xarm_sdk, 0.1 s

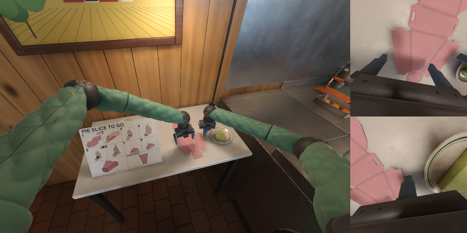R 797 -337 33, 0 4 -100, -8 -100 -4, 0. L 734 -170 63, 1 -10 -99, 16 -98 10, 110. Base. Camera 150 -17 822, 73 -11 -67, -15 -99 0
right.set_servo_cartesian([796.5, -337.1, 32.8, -177.9, 0.0, -4.8])
right.set_gripper_position(0)
left.set_servo_cartesian([734.2, -169.8, 63.5, 174.1, 0.2, 9.3])
left.set_gripper_position(850)
base.move(0.0, 0.0, 0.0)

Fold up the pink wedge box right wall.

right.set_servo_cartesian([797.7, -336.4, 20.9, -177.9, 0.1, -4.6])
left.set_servo_cartesian([733.8, -173.1, 39.6, 174.8, 0.0, 9.5])
base.move(0.0, 0.1, 0.0)
